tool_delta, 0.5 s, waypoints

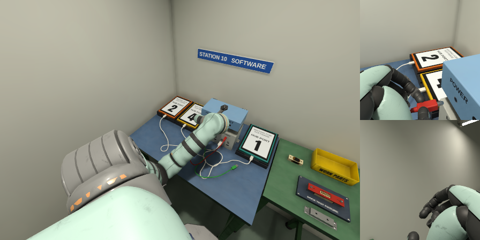R 502 414 -2, 44 54 72, 86 -48 -17, 14, tips 14 21 91, 14 58 91, 5 36 63. L 101 502 523, 37 77 52, 85 -6 -52, 1, tips 13 -29 91, 16 -47 93, 5 -37 53. Base. Head 55 42. Camera 672, -2 68 73, 100 4 0

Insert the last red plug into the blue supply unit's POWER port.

R500500500500500500499t500500500m500500500 L507501508500500500499t505477484i505522481m500500500 B500500500 E500500
